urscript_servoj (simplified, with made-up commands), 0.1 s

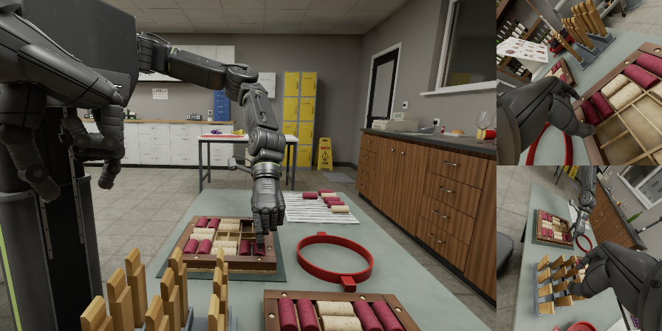R joints 86 79 -93 107 116 -57 -52, 452 -301 242, 0 1 -100, 34 94 0, 15, tips 12 20 104, 13 60 105, 5 36 62, -9 34 55, -18 32 50. L joints 77 23 -115 80 98 -23 -22, 517 7 55, 0 0 -100, -32 95 0, 36, tips 12 -6 105, 12 -73 106, 5 -36 59, -8 -34 51, -18 -33 46. Torso joints 785. Base. Camera 652 -443 301, -33 92 -21, 94 34 2
right: servoj([1.4954, 1.3737, -1.6281, 1.8589, 2.0209, -0.9944, -0.9112])
right: rq_move(206)
right: set_thumb([0.012, 0.020, 0.104])
right: set_index([0.013, 0.060, 0.105])
right: set_middle([0.005, 0.036, 0.062])
right: set_ring([-0.009, 0.034, 0.055])
right: set_little([-0.018, 0.032, 0.050])
left: servoj([1.3428, 0.4061, -2.0046, 1.3921, 1.7066, -0.3942, -0.3915])
left: rq_move(141)
left: set_thumb([0.012, -0.006, 0.105])
left: set_index([0.012, -0.073, 0.106])
left: set_middle([0.005, -0.036, 0.059])
left: set_ring([-0.008, -0.034, 0.051])
left: set_little([-0.018, -0.033, 0.046])
set_torso([0.785])
set_base([0.000, 0.000, 0.0000])

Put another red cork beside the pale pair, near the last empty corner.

right: servoj([1.4946, 1.3734, -1.6288, 1.8598, 2.0195, -0.9927, -0.9105])
right: set_thumb([0.013, 0.020, 0.104])
right: set_little([-0.017, 0.033, 0.049])
left: servoj([1.4502, 0.4875, -2.0684, 1.4926, 1.5962, -0.3647, -0.1421])
left: rq_move(140)
left: set_thumb([0.013, -0.006, 0.105])
left: set_index([0.013, -0.073, 0.106])
left: set_middle([0.005, -0.037, 0.062])
left: set_ring([-0.008, -0.034, 0.054])
left: set_little([-0.018, -0.034, 0.048])
